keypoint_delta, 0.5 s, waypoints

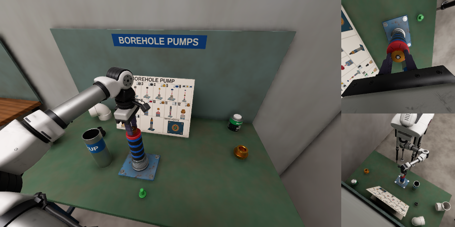R -163 379 408, 0 100 0, -19 0 -98, 32. Base. Head 5 36. Camera 646, 0 59 81, 100 0 0

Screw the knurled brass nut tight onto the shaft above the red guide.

R499500500532500461468500540 B500500500
